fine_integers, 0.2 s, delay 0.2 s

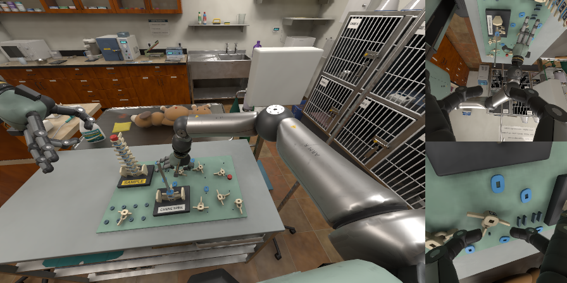R 604 76 50, 21 21 -95, 11 97 23, 41, tips 0 -31 129, 23 102 130, 0 28 130, -23 102 130. L 481 263 398, -8 -69 -72, 99 -11 -1, 40, tips 0 30 129, 23 -102 129, 0 -28 130, -23 -103 129. Base. Camera 138 -13 635, 73 -14 -67, -18 -98 0
60398,7615,4963,1979,29154,3306,4146,0,-3067,12906,2303,10187,12990,0,2849,13024,-2303,10151,13022,48134,26251,39782,18781,16829,-7703,3968,0,2958,12912,2303,-10233,12879,0,-2781,13040,-2303,-10284,12878,0,0,0

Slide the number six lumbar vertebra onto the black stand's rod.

60189,7193,1598,1977,29155,3305,3992,0,-2867,12906,2303,10337,12928,0,2750,13024,-2303,10332,12920,48145,26239,39782,18781,16831,-7702,4008,0,2960,12917,2303,-10240,12872,0,-2807,13050,-2303,-10252,12831,4,0,-3
